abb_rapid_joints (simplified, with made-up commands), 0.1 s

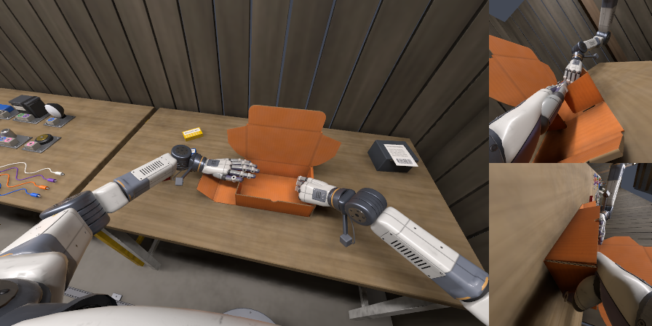R joints 26 48 -49 112 47 -37 -52, 535 -139 21, 69 -3 -73, 4 100 0, 7, tips 12 30 124, 20 51 124, 4 53 124, -12 59 121, -28 80 109. L joints 42 39 -56 69 133 -64 -91, 532 117 7, -4 -59 -81, -7 81 -58, 26, tips 47 -106 75, 26 -141 100, 4 -153 102, -18 -145 97, -40 -122 86. Torso joints 681. Base. Camera 121 14 592, 66 11 -74, 17 -99 0
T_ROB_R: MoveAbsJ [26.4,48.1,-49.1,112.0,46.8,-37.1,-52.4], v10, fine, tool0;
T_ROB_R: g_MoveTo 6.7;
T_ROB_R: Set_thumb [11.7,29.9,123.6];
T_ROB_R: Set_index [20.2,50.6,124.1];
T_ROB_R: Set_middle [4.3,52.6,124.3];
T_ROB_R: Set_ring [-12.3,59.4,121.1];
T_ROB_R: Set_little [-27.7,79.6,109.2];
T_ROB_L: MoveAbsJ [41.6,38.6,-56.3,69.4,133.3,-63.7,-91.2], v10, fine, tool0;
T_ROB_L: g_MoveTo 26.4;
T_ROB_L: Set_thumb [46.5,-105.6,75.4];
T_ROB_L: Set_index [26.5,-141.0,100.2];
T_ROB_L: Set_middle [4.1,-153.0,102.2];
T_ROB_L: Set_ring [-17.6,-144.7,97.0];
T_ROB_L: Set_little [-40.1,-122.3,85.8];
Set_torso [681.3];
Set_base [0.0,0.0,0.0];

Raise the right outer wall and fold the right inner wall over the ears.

T_ROB_R: MoveAbsJ [25.0,47.6,-50.1,109.3,45.9,-33.1,-54.9], v150, fine, tool0;
T_ROB_R: g_MoveTo 0.3;
T_ROB_R: Set_thumb [15.7,38.2,121.6];
T_ROB_R: Set_index [20.2,49.0,124.0];
T_ROB_R: Set_middle [4.4,52.5,123.7];
T_ROB_R: Set_ring [-12.3,59.3,121.1];
T_ROB_R: Set_little [-27.6,79.9,109.2];
T_ROB_L: MoveAbsJ [41.9,37.8,-56.9,67.8,132.8,-64.2,-91.0], v80, fine, tool0;
T_ROB_L: g_MoveTo 27.9;
T_ROB_L: Set_thumb [52.7,-103.5,75.7];
T_ROB_L: Set_index [26.5,-141.0,99.2];
T_ROB_L: Set_middle [4.1,-153.0,102.9];
T_ROB_L: Set_ring [-17.6,-144.7,96.9];
T_ROB_L: Set_little [-40.1,-120.3,87.8];
Set_torso [679.4];
